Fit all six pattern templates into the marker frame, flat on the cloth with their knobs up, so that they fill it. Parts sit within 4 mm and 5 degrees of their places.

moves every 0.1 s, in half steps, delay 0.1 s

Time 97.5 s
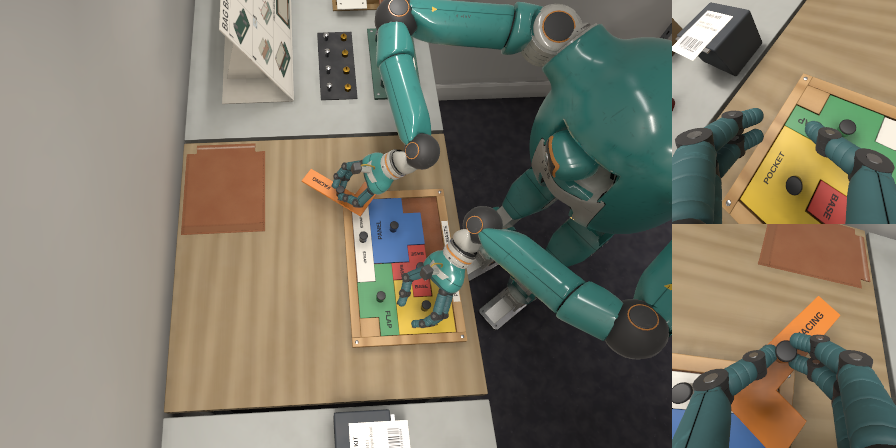C565 R511770397433574499476479595010t500486645i512514647m488511646e538709468 L548766325452572450447521582040t500529646i512472647m488472647e626706302

R531500497500462500500
R531500495500462500500
R531500495500462500500
R531500497500462500500
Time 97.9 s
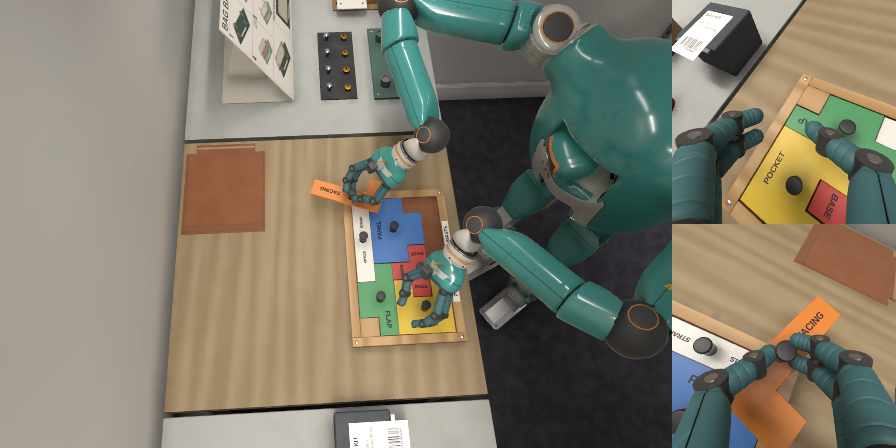C565 R518770396436574481450479584010t500486645i512514647m488511646e539707476 L548766325452572450447521582040t500529646i512472647m488472647e626706302

R531498497500462500500e512482536
R533500496500462500500e512480536
R533500495499460498500
R533500495499460498500
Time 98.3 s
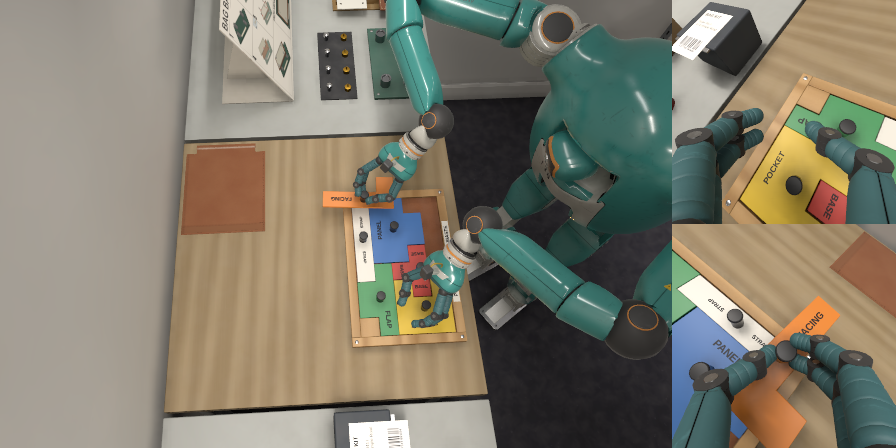C565 R525770395444574463428478566010t500486645i512514647m488511646e541704484 L548766325452572450447521582040t500529646i512472647m488472647e626706302

R533500495500462500500
R533500495500462500500
R533500495500462500500
R529500496500462500500
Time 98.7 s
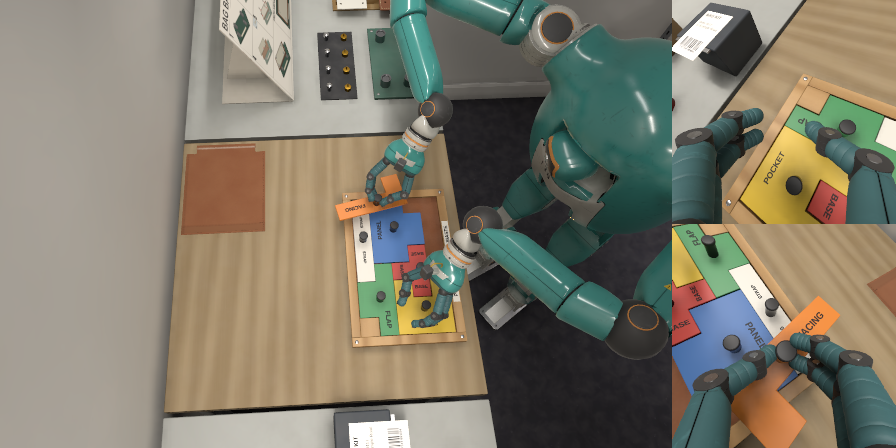C565 R532770393457574449412479543010t500486645i512514647m488511646e544702491 L548766325452572450447521582040t500529646i512472647m488472647e626706302

R529500496500462500500
R528500494500460500500
R528498494500460500500
R527498492500462500500
